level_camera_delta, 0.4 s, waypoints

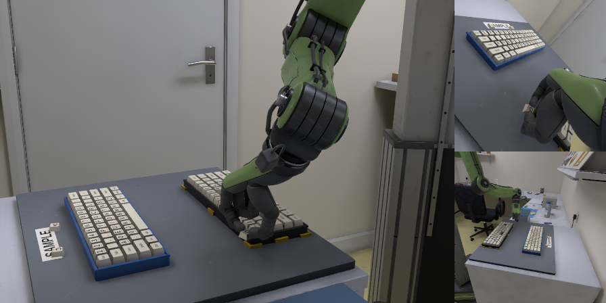R 34 318 660, 5 100 4, -68 1 74, 4, tips 18 32 107, 18 59 108, 7 44 69, -10 41 61. Base. Camera 364, 0 28 96, 100 -1 0

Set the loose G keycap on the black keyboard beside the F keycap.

R468497516492449499497t500501498i501496498m500500500r500500500 B500500500
